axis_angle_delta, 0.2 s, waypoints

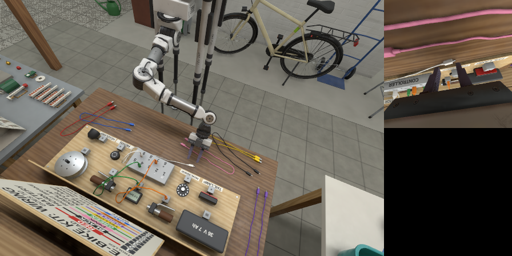R 752 395 839, 70 1 -71, -1 100 0, 38. Base. Camera 1123 470 1658, -54 -16 -83, -40 91 9

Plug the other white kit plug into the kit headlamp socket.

position: 0.1 0.1 2.6; rotation: -0.99 0.15 0.00 0.7; gripper: 2.7
base: 0.0 0.0 0.0
